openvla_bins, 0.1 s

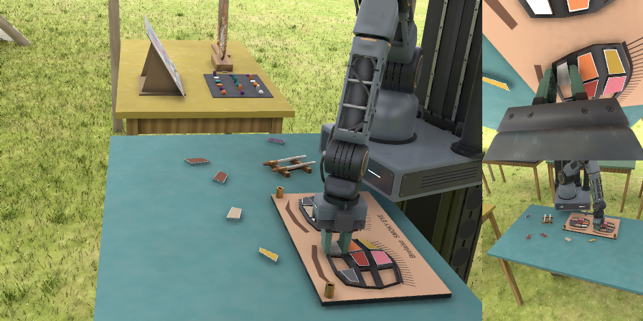R 189 170 1167, -6 92 40, 99 2 10, 25. Base. Camera 1441, 5 -92 -40

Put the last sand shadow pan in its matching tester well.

128 125 128 128 128 128 68 128 128 128
